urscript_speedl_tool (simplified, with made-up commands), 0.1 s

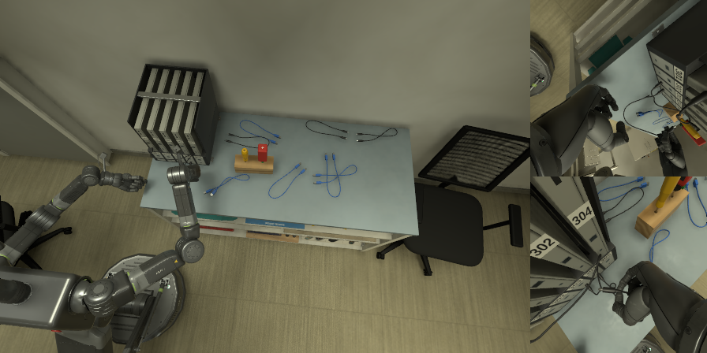R -363 1221 494, -60 76 25, 79 51 33, 0, tips 16 40 106, 19 55 108, 7 45 62, -10 43 56, -22 42 51. L -549 1250 457, 100 -1 -3, -1 -100 -8, 12, tips 17 -28 106, 18 -66 107, 6 -43 74, -10 -40 66, -21 -39 59. Base. Camera 1354, 1 93 36, 100 -1 0

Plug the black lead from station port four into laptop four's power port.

right: speedl(in_tool([-0.029, -0.027, 0.002, -0.03, -0.84, -0.97]), a=5)
right: rq_move(255)
right: set_thumb([0.000, 0.000, 0.000])
right: set_index([0.000, 0.000, 0.000])
right: set_middle([0.000, 0.000, 0.000])
right: set_ring([0.000, 0.000, 0.000])
right: set_little([0.000, 0.000, 0.000])
left: speedl(in_tool([0.000, 0.000, 0.000, 0.00, 0.00, 0.00]), a=5)
left: rq_move(225)
left: set_thumb([0.000, 0.000, 0.000])
left: set_index([0.000, 0.000, 0.000])
left: set_middle([0.000, 0.000, 0.000])
left: set_ring([0.000, 0.000, 0.000])
left: set_little([0.000, 0.000, 0.000])
set_base([0.000, 0.000, 0.00])
